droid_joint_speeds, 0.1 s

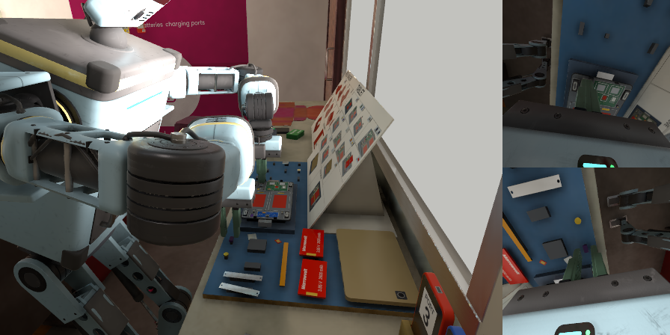R joints 112 27 -102 126 -98 80 11, 337 -72 45, 0 0 -100, -100 1 0, 18. L joints 105 47 -92 128 -99 87 -9, 377 178 56, 0 0 -100, 100 0 0, 0. Torso joints 437. Base. Camera 491 -656 460, -16 90 -40, 99 15 -4

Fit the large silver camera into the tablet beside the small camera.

[-0.04, -0.01, -0.03, -0.02, -0.06, -0.02, 0.00, 0.83, 0.09, 0.01, 0.08, 0.04, 0.14, 0.09, 0.01, 1.00, -0.001, 0.000, 0.000, 0.00]
